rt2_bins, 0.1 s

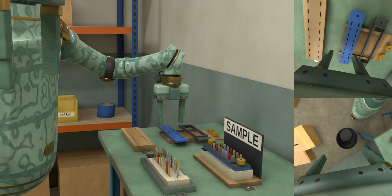R 341 -482 337, 0 0 -100, 0 100 0, 110. L 436 365 77, 0 -1 -100, 92 39 0, 60. Base. Camera 528 -878 384, -14 97 -18, 99 14 1

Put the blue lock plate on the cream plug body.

0 128 128 128 128 128 128 0 128 136 127 128 128 128 115 128 128 128
